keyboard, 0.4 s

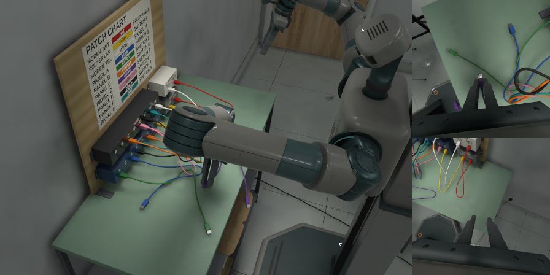R 252 783 1412, -31 95 2, 9 0 100, 34. L 23 998 872, -15 97 -19, -81 -1 59, 14. Base. Camera 1054, 1 67 74, 100 -2 0

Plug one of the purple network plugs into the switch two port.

L> a4 s8 e1 x14
